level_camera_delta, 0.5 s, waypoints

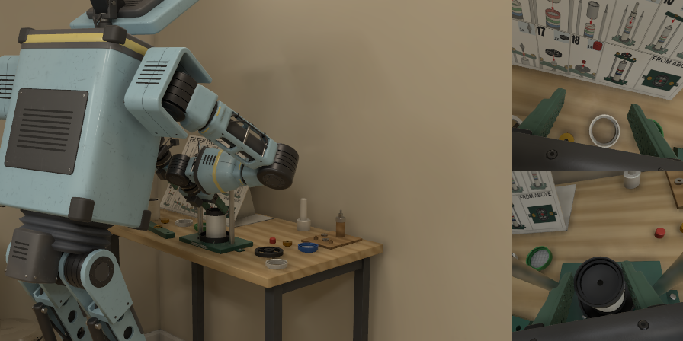R -124 458 2059, 43 66 61, 82 0 -58, 58. L -249 446 2333, 45 79 42, 69 0 -73, 78. Base. Camera 570, 0 16 99, 100 0 0

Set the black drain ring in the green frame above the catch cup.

R500501499500500500514 L500500500 B500500500
